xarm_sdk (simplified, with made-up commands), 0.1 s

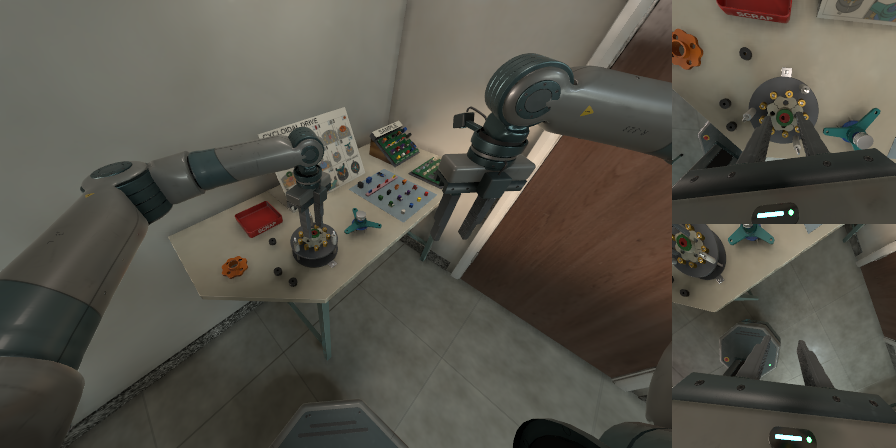R 438 -264 1008, 0 0 -100, 0 -100 0, 50. L 618 30 858, 0 0 -100, 80 -61 0, 45. Base. Camera 137 -7 1346, 71 -5 -70, -7 -100 0
right.set_servo_cartesian([438.3, -263.6, 1008.3, -179.9, 0.1, -0.1])
right.set_gripper_position(332)
left.set_servo_cartesian([617.6, 30.2, 857.9, -179.9, 0.0, 52.7])
left.set_gripper_position(302)
base.move(0.0, 0.0, 0.0)

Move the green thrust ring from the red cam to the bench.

right.set_servo_cartesian([438.6, -263.4, 1008.2, -180.0, 0.1, -0.1])
left.set_servo_cartesian([618.7, 29.3, 846.9, -179.9, 0.0, 52.7])
base.move(-0.1, 0.0, 0.0)
